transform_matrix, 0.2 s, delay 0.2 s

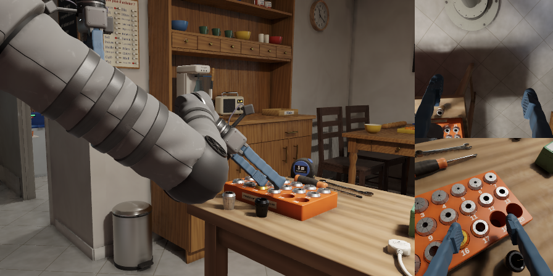R 682 -281 67, 51 -52 -68, -54 -81 22, 70. L 414 33 298, 0 0 -100, 38 92 0, 124. Camera -67 -685 286, 78 62 -14, 62 -78 1
right matrix: 0.668 -0.541 0.510 0.682 -0.258 -0.812 -0.524 -0.281 0.698 0.219 -0.682 0.067; gripper: 0.070
left matrix: -0.925 0.380 0.000 0.414 0.380 0.925 -0.001 0.033 0.000 -0.001 -1.000 0.298; gripper: 0.124

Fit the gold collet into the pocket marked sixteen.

right matrix: 0.735 -0.520 0.435 0.682 -0.293 -0.823 -0.487 -0.281 0.611 0.231 -0.757 0.086
left matrix: -0.925 0.380 0.000 0.415 0.380 0.925 -0.001 0.033 0.000 -0.001 -1.000 0.298
